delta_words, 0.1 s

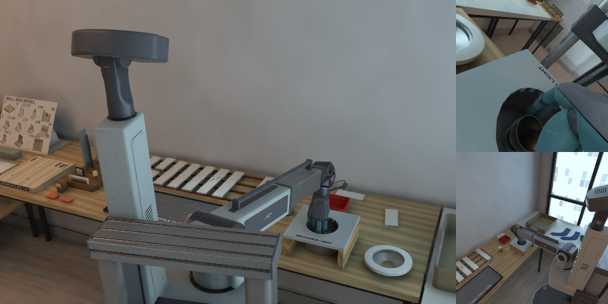R 294 1126 1631, 1 100 6, -28 6 -96, 57, tips 15 11 122, 24 84 123, 6 82 123, -9 31 78, -18 32 71. Base. Camera 1196, -3 43 90, 100 6 0

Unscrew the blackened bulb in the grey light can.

R left 1 down 3 near 1 tipaway 1 open 1t500500500i500501500m500502500r500500499l500500500 B500500500
